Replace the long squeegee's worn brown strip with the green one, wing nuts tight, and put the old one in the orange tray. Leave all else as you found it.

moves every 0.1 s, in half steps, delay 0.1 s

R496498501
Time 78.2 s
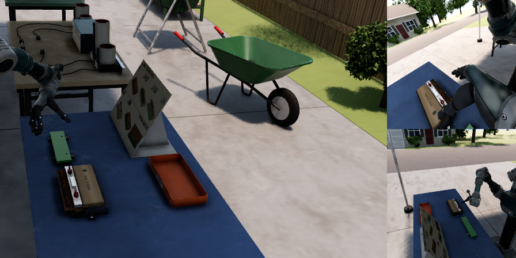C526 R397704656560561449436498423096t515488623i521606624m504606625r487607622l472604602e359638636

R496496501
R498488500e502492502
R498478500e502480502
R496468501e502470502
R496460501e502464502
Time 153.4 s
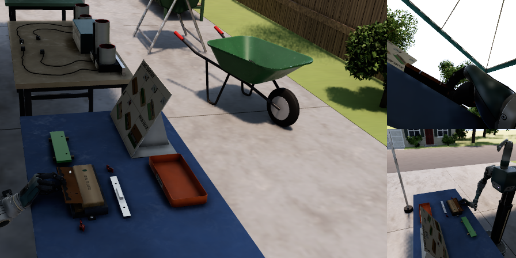C526 R410741620594511532511401503003t516538624i525555625m510557625r490542557l478541551e333714544

R498488500
R498488502
R498490502
R498490500
R498488500t506536480m495483490r500501499
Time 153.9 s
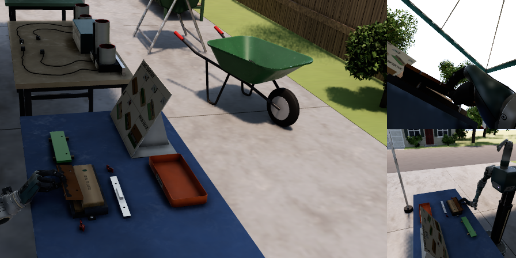C526 R411739620594511532511401503003t516539624i525555625m510557625r490542556l478541551e333712542

R498488502
R498488502
R496488501500500498500
hold
hold
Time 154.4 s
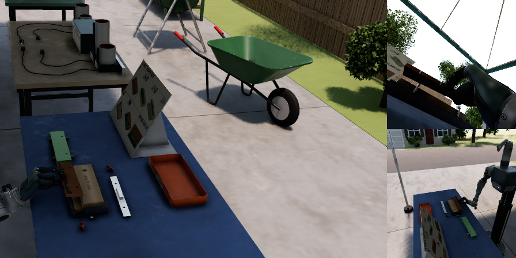C526 R410736620594511532510401503003t516538624i525555625m510557625r490543556l478541551e333711541

hold
R503482504496500513500t507536480m495482490
R509466504491500528500
R513460506488500535500
R520464510488500535500
R543472520490500531500
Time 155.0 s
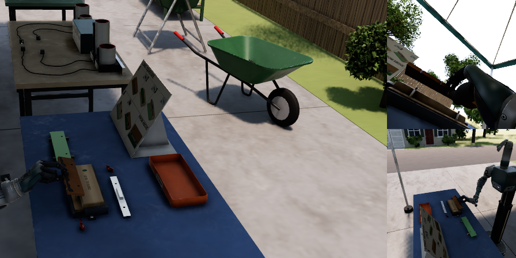C526 R412731620591528531527404509003t515538624i525556625m506556625r490543556l478541551e332706535

R566480528491498526500
R586488533492498522500
R596494535492500520500
R600496536494500520500
R600496536494500520500
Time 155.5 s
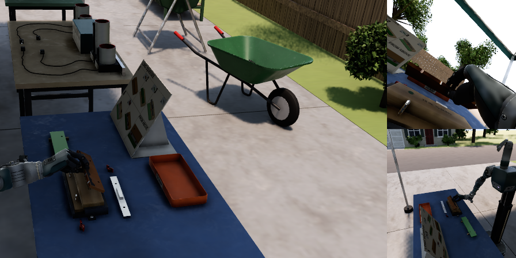C526 R431728627581552528549414517003t515538624i525556625m506556625r490543556l478542551e340708538

R600498534493502518500e582506543
R600498536493502518500e589494542
R600498536493500518500e592486544
R602498535494500520500e593480548
R602498533494502520500e591472550
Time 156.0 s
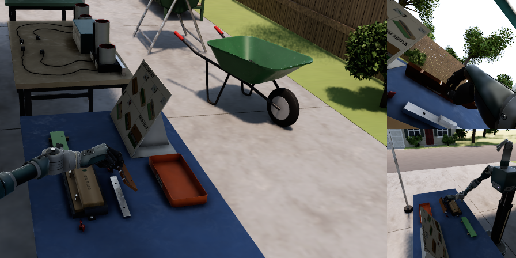C526 R457729637571566525563425522003t515538624i525556625m506556625r490543556l478541551e361709550

R602496533493502518500e590466554
R600498534493500518500
R602498533494500520500
R602498533494502520500
R598496534493502518500
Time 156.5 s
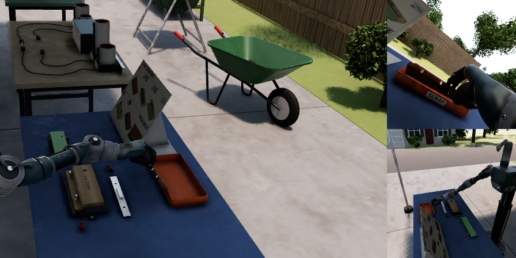C526 R484730646557579521575439526003t515538624i525556625m506556625r490543556l478542551e384700566

R585496531493502516500
R574496525494502513500
R558496517496502509500
R543496512495502507500
R521496504t508535481i494478489m499482489
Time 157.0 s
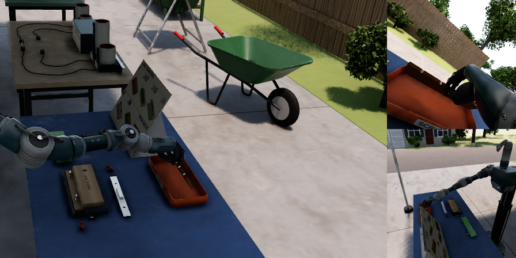C526 R506730654546587517582451528003t515538624i525556625m506556625r490543556l478541551e400687586

R506496501
hold
R498496500500500500500
Ri496478489m497484491
R496498501
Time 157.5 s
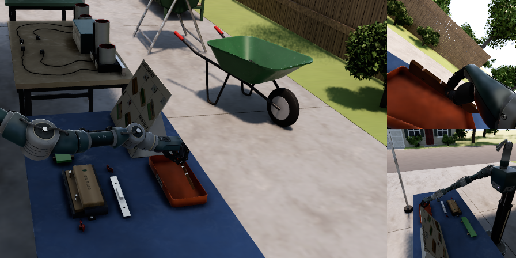C526 R509730654544588516584453528003t517538624i523556625m508555624r490543556l478541551e401684590

hold
R496502499
R496506501
R496510503
R499508504
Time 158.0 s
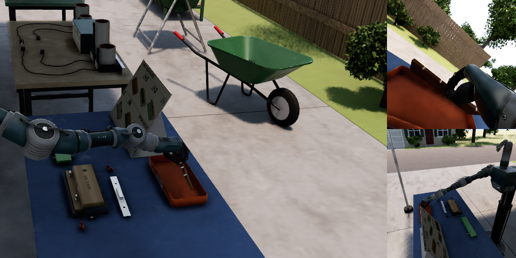C526 R509731654544588516584453528003t518538624i523556625m509555624r490543556l478541551e401684591

R498508502t504536480i497479489
R496508503
R496508503
R496506503
R498508502
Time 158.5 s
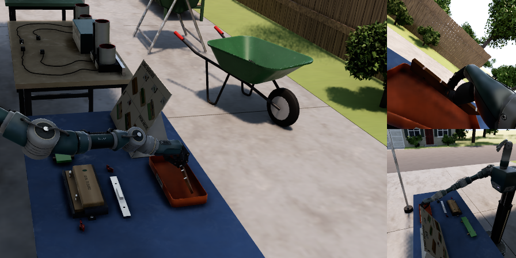C526 R509734655544588516584453528003t518538624i522556625m509555624r490543556l478542551e401685593

R496508503500498500500
R496508503t503535481i498479490
R496508503
R496508503
R498508500
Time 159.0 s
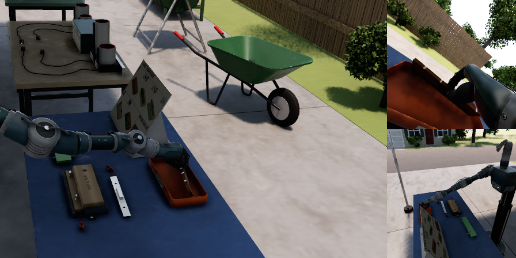C526 R510737655544588516583453529003t517538624i520556625m508555624r490543556l478542551e401686596

R496506501
R496504501498500498500
R494504501
R496504501
R496504501
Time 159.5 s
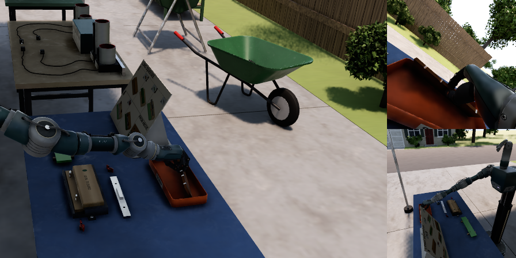C526 R510740655544588515583453530003t517538624i520556625m508555624r490543556l478542551e400686598

R496504501t502535481
R494504501
R494504501
R494506501
R496496501
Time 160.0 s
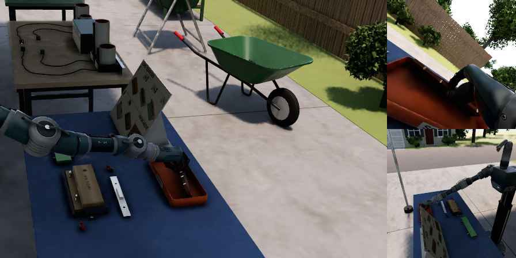C526 R510741655545588515583453530003t517538624i520556625m508555624r490543556l478542551e400686599

hold
Rt501535481m497484490
hold
hold
Ri500478490m501485492
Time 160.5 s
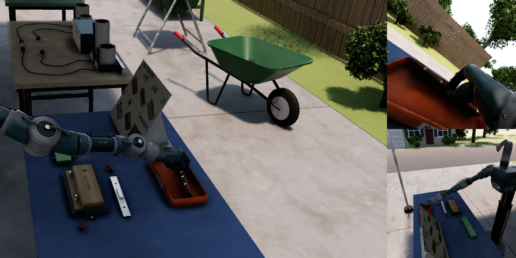C526 R510741655544588515583453530003t515538624i519557625m504555624r490543556l478541551e400686599

Rt501525488i501482492m502489494
R494498499t500508498i500495499m501497499
Rt499500500i498501500m501500500
R492498500t499499500i498502500m499501500
Rt499499499i499502499m500502499
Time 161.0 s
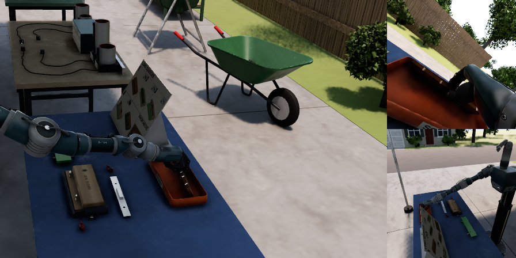C526 R510741655544588515583453530005t515536624i520557626m504556625r490543556l478542551e400687598

R492498500t500499499i499502499m500502499
Rt500494499i500506500m500507500r500499502l500500502
R492498500t500493500i502506501m501507501r500499504
R492500500t500493501i503504501m502505501l501498505
R489506498t500495501i504501500r500499506l500499503
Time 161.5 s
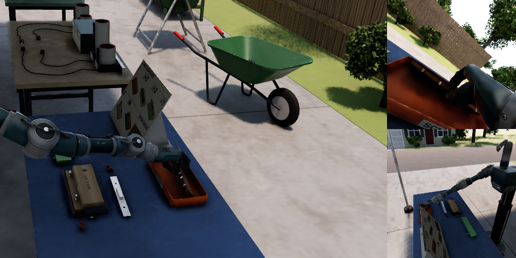C526 R509741655544588515583453530018t515530623i519563625m503562624r490542558l478541553e400687597

R487510498m502501501l501497504
R483512497t500499500r500499505
R479510496t500501500m501501500r500500502l501499503
R478502494t500502500r500500502
R481488496t500503500
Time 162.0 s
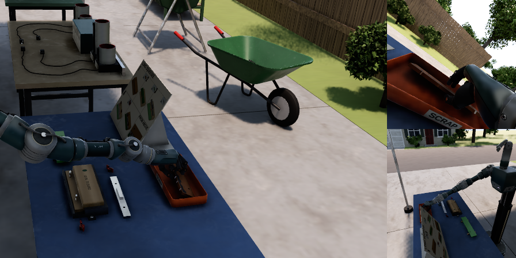C526 R506744654544588515583453530025t515525625i523564625m506565626r490540565l479538558e398691594

R487468498t500503500
R492448501t500498500i501505500m500504500
R487440505500500502500t500491500i501510500m500510500
R473442509t500486500i500515500m500515500
R449456520501498504500t500483500i500517500m500517500
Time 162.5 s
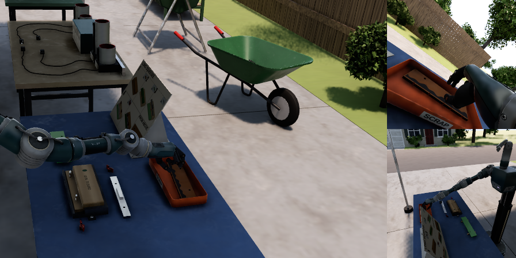C526 R503735653544588515583453529029t515525625i524569625m506569625r490541566l479539559e398690586

R427472532501498506500t500482500i500518500m500517500e492504467
R412486539501498508500t500486500i500513500m500513500
R402494543502500510500
R398498544502500510500
R400498543502500510500
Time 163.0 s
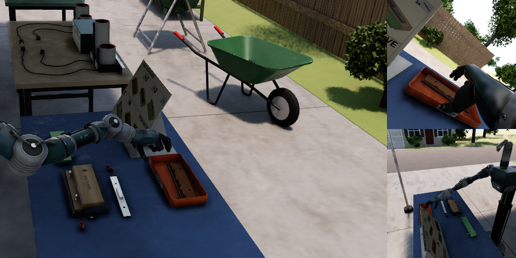C526 R484728661539590517586458529075t515502625i524592625m506592625r490541566l479539559e395692578

R400498543502498510500
R398500544500498510500e489516504
R398502544498500511500
R401502545498500511500
R401504545498500511500
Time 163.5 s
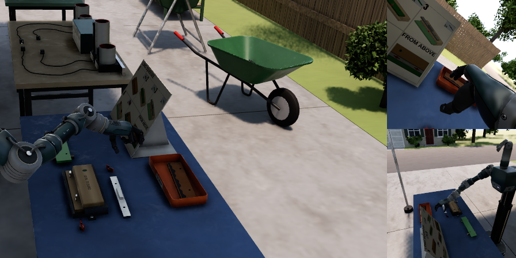C526 R458727672531593518589465529076t515501625i524592625m506592625r490541566l479539559e391698578

R400504543496500513500
R400506543494500513500e491516536
R401506545492498512500e492514542
R401508545492498512500e489518549
R401510545490500514500e484520556
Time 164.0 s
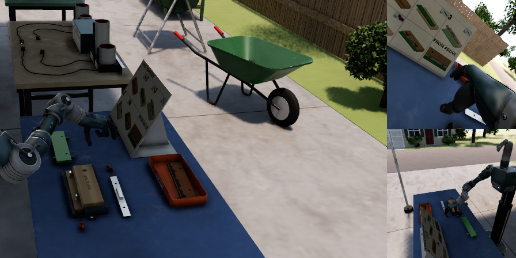C526 R431729683521597514592475531076t515501625i524592625m506593625r490541566l479539559e387704587

R401510545490500514500e483518560
R401510545490500514500e479516563
R404510543490500514500e477516563
R410510540490500512500e475514560
R423514533492500510500e473512552
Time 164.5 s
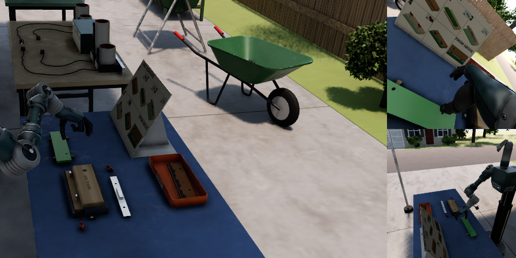C526 R405732695509599506594490532076t515501625i524592625m506593625r490541566l479539559e382709603

R438518528493500507500e477510539
R463524517495500505500
R481526508
R492516501500500502500
hold
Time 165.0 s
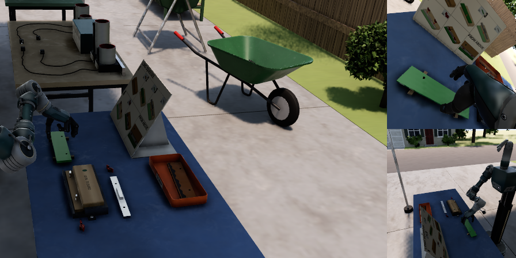C526 R391737700503600501595497532076t515501625i524592625m506593625r490541566l479539559e376712611

hold
R498502500t500499500i500499500m500499500
R498516500t500501500i500498500
R496530501t500510501i500494501m500494500r500500499l500501499
R496534499498498500500t500501500i500499500m500499500r500499500l500500501
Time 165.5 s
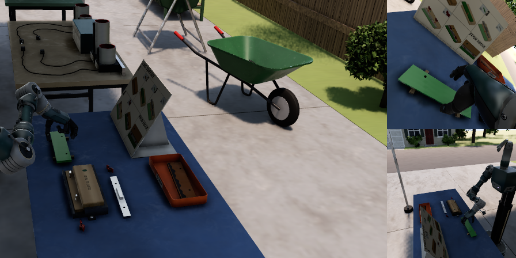C526 R391739700502600502595497532076t515501625i524591625m506592625r490541566l479539559e376713611

R496532499t500509500i500495500m500495500r500500499l500500499
R498524500t500497499i500502499m500502500r500500501l500500501
R498516500t500498499i500499500m500497500
R498510500t500501499i500495500m500495500
Rt500504500i500494500m500495500
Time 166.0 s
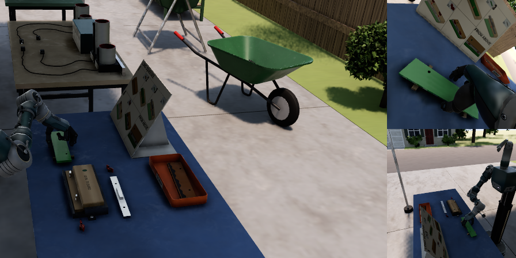C526 R391746700502600501594498533068t515505625i524588625m506589625r490540566l478539559e374714609

R498502500t500506500i500495500m500495500
R498502500t500506500i500495500m500495500
R498502500i500495500m500495500
R498502500t500504500i500495500m500495500
Rt500499500i500501500m500495500
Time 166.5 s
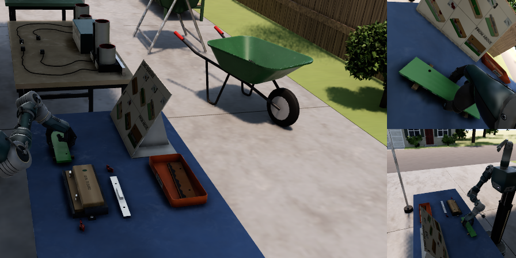C526 R391747700502600501594498533054t515512624i524580625m506580625r490540566l478539560e373715609

Rt500510499i500496499m500496499r500500499l501500499
Rt501522497i499490499m500492498r500500497l501500497
Rt502531494i499486498m500488496
Rr500500497
Rt502530493i499484497m499485496r500500497l501500497
R498498500
R498484500r500500497
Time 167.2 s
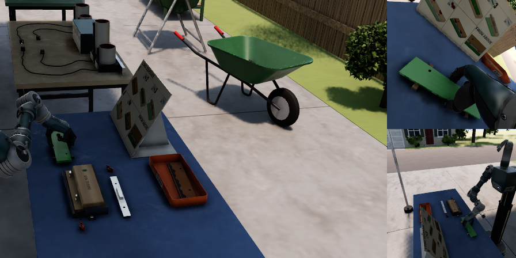C526 R391747700502600501594498533049t515514624i524578625m507578625r490540562l479539556e373715609

R498466500r500500497l500500498
R500456490501500496500e518488497
R505456475503500493500r500501497l500501498
R513464453504500489500
R516474436505500485500
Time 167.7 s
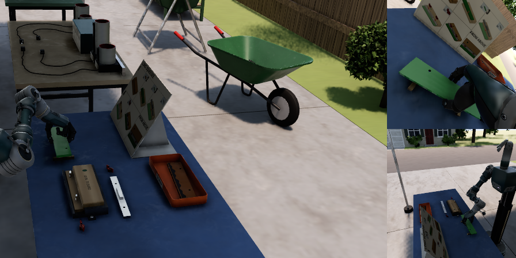C526 R391740698505600502594495533049t515514624i524578625m506578625r490540558l479539553e376713607

R520482415504500481500r499501499l500501499
R526486401506500478500e511490388
R529490395506500480500e509480378
R529492395505500485500r500501499l500501499e503474377
R529492397e498466380
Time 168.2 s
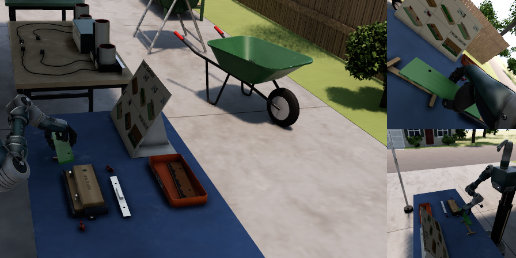C526 R399735675521597507592478532049t515514624i524578625m506578625r490542557l479541551e379711582

R532492398e494454383
R533494396497500505500e493442387
R533494396496500511500e494432391
R534494400493500518500e493424400
R535496404492502522500e493418410
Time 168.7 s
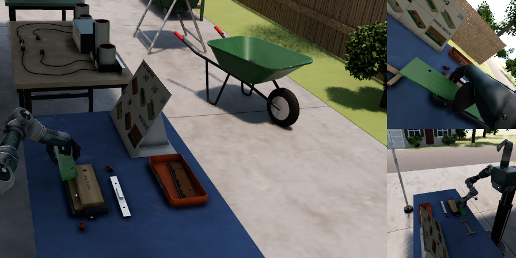C526 R408733646521598507592478533049t515514624i524578625m506578625r490542556l478542551e377698551

R531498415494502520500
R523500430495500515500
R517502448494500513500
R511502463496500509500
R506510478497500505500
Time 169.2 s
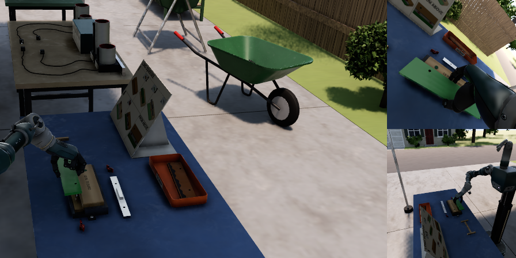C526 R415734625505600502594495533049t515514624i524578625m506578625r490542556l478542551e375681534

R504516487498500502500
R499512496
hold
R496500503
hold
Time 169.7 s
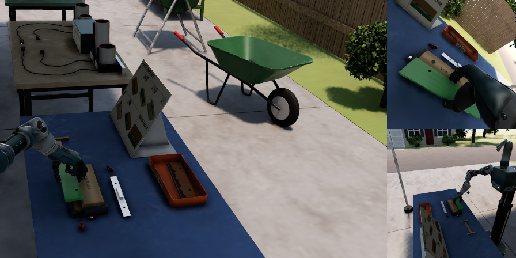C526 R416736622502600501594498533049t515514624i524578625m506578625r490542556l478542551e373679532

hold
R498498500
hold
R496500501
R496502503
R496504503
R496504503
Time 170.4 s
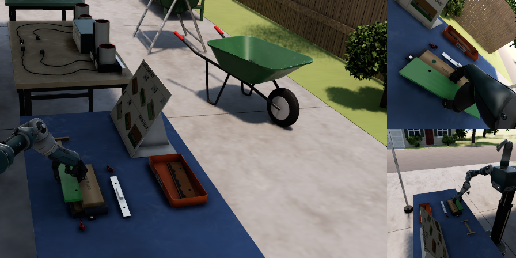C526 R416737622502600501594498533049t515514624i524578625m506578625r490542556l478542551e373679532

R498504502
R498504500
R498504500
R496504501
R496504503
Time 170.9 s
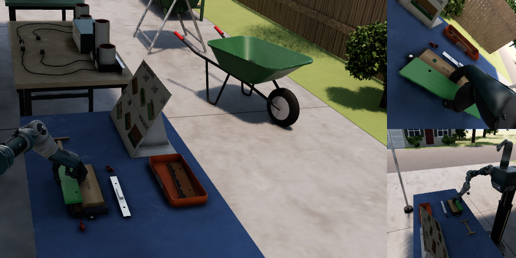C526 R416739622502600501594498533049t515514624i524578625m506578625r490542556l478542551e373680532

hold
R498500502t503530493i498484497r500501500
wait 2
R498500500t502523496i499488499m500489498
R498502500t501508500i500496500m500496500
Rt500499500i500501500m500501500
R498500500t500499500i500502500
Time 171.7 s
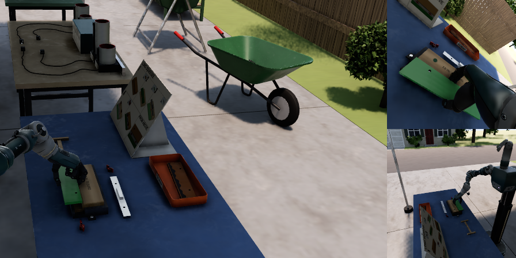C526 R416739622502600501594498533051t515512625i524578625m506578625r490543556l478542551e373681532

R498498500t500499500i500503500m500503500
Rt500499500i500503500m500503500
R496496503t500495500i500506500m500506500r500499501l500499501
R496494503m500506500r500500503
R496486501i500504500m500504500r500499505l500499504
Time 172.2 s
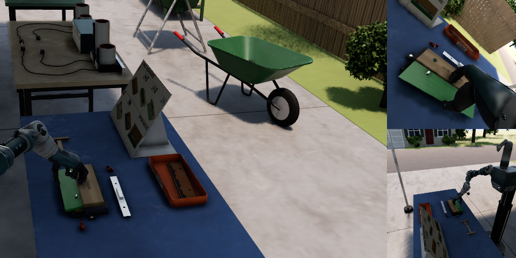C526 R416739622502600501594498533060t515509625i524584625m506583625r490542557l478541551e373680532

R492480500t500499500r500499503l501497505
R483484495r500498506l501498506
R474494493
R474502493r500499505l500501503
R481508496r500500502l500500502
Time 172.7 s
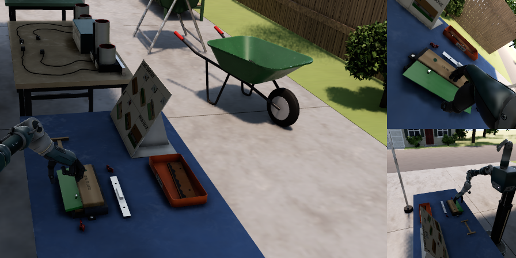C526 R413736620502600501594498533065t515507625i524586625m506586625r490540564l479539558e372679531

R489506498500500498500
hold
Rt500501500
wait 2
R498504502500502500500
R496510503
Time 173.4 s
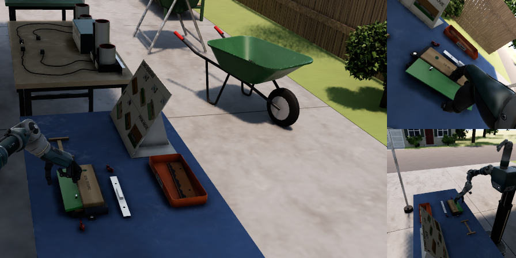C526 R411737620503600501594497533064t515507624i524586625m506586625r490540566l478539559e371679530

R496512503
R496510501
R498510500
R498510502502500500500
R498508502
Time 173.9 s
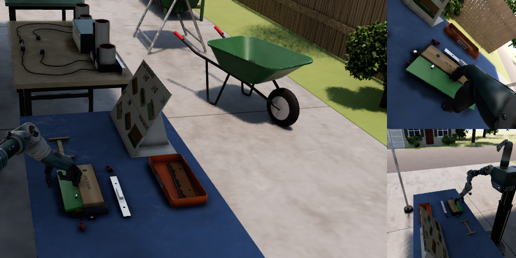C526 R411741620503600501595497532064t515507625i524586625m506586625r490540566l478539559e370680530

R498506500500500500500
R496506501
R496506503
hold
hold
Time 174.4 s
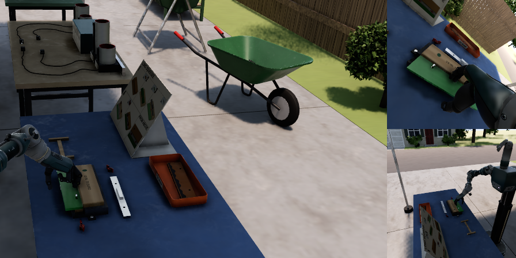C526 R411742620503600501595497532064t515507625i524586625m506585625r490540566l478539559e370681530

R498482500
R500462500t500502500i500497500m500498501
R516454501501500496500t500508500i500491500m500492500
R533458504502500491500t500511500i500488500m500488500
R558468505503500485500t500511500i500488500m500488500e513486502
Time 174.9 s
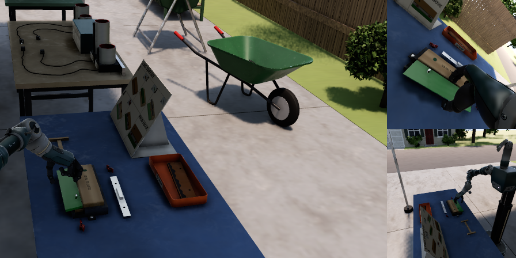C526 R414735620505600502595495532054t515512625i524580625m506581625r490540566l478539559e371679530

R578480505504500481500t500510500i500493500m500490500
R591490505505500483500t500508500i500495500m500495500
R597494506502500489500t500503500i500496500m500497500
R599498508500500498500t500499500i500499500
R599500508499502506500t500506498i500496499m500495499r500500499l500501499
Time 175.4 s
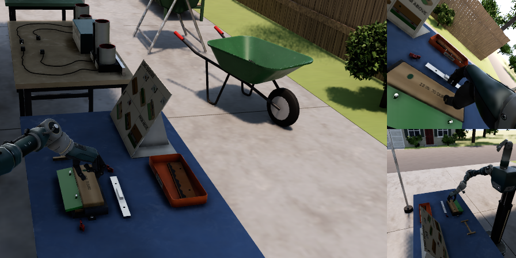C526 R437732621516599504593483532031t515523625i524569625m506569625r490540566l478539559e375678533

R589504506496502513500t500502500i500499500m500499500r500500501l500501500
R576508506497500515500t500506499i500497500m500498499r499500500e540498541
R558516505496500513500t501510498i499495499m500496498r500500497l501500498e533498536
R539522503498500509500t500499500i500501500m500501500r500499500l501500500
R517528503499500504500r500500501
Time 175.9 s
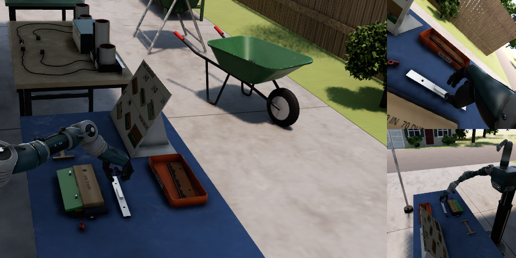C526 R458735623504600502595496532018t516532623i523565625m506565624r490540564l479539558e385680544

R504528501
R498518500
hold
hold
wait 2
R496518503
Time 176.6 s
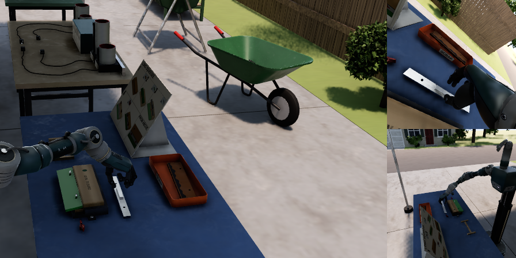C526 R459740623503600501595497532028t515526624i524568625m506568625r490540566l479539559e386682546

R496534503500502500500
R496536503
R496524503t500502500i500498500m500498500
R496512501t500504500i500496500m500496500
R498506500i500496500
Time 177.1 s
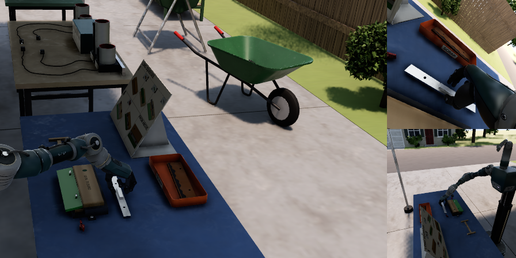C526 R459746623503600502595497531027t515526624i524568625m506568625r490540566l479539559e386685548

R498502500t500504500i500496500m500496500
R498502500t500503500i500496500m500496500
Rt500503500i500496500m500496500
R496502501t500503500i500495500m500496500
R496500503t500503500i500495500m500496500
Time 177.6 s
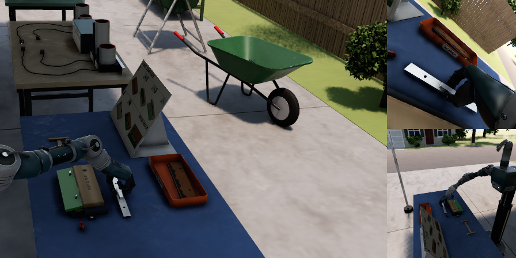C526 R459747623503600501595497531015t515531624i524561625m506561625r490540566l479539559e385685548

Rt500503500i500495500m500498500
Rt500499500i500499500m501500500
Rt501510497i499496498m500496498r500500499l500500499
Rt502520493i498491496m500491496r500500497l500500497
Rt503527489i497487495m499488494
R498496500i498487495r500500497
